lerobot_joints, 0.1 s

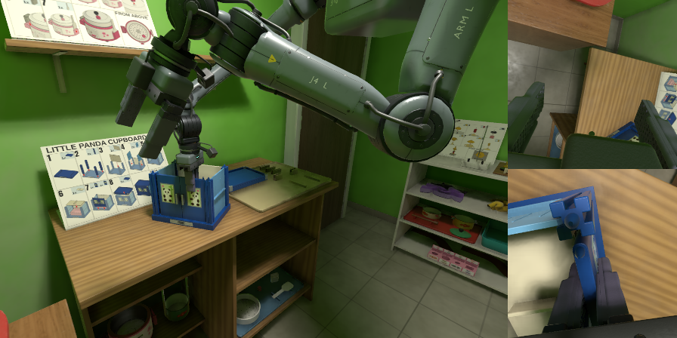R joints 48 35 -83 70 -60 -24 144, 453 -249 149, -1 1 -100, 46 89 0, 14. L joints 7 2 -21 114 20 -90 36, 524 127 410, 49 -11 -86, 47 -80 37, 94. Torso joints 755. Base. Camera 424 587 500, -20 -92 -33, -98 21 2
{"right_j1.pos": 48.0, "right_j2.pos": 34.8, "right_j3.pos": -82.9, "right_j4.pos": 69.7, "right_j5.pos": -59.8, "right_j6.pos": -24.1, "right_j7.pos": 143.7, "right_grip.pos": 15, "left_j1.pos": 7.4, "left_j2.pos": 2.4, "left_j3.pos": -20.7, "left_j4.pos": 114.2, "left_j5.pos": 20.2, "left_j6.pos": -90.3, "left_j7.pos": 36.4, "left_grip.pos": 100, "t1.pos": 754.8, "forward.pos": 0.0, "left.pos": 0.0, "turn_left.pos": 0.0}

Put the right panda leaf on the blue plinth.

{"right_j1.pos": 48.0, "right_j2.pos": 34.9, "right_j3.pos": -82.8, "right_j4.pos": 69.8, "right_j5.pos": -59.8, "right_j6.pos": -24.1, "right_j7.pos": 143.7, "right_grip.pos": 32, "left_j1.pos": 7.4, "left_j2.pos": 2.4, "left_j3.pos": -20.8, "left_j4.pos": 114.3, "left_j5.pos": 20.2, "left_j6.pos": -90.3, "left_j7.pos": 36.5, "left_grip.pos": 100, "t1.pos": 754.4, "forward.pos": 0.1, "left.pos": 0.0, "turn_left.pos": 0.0}
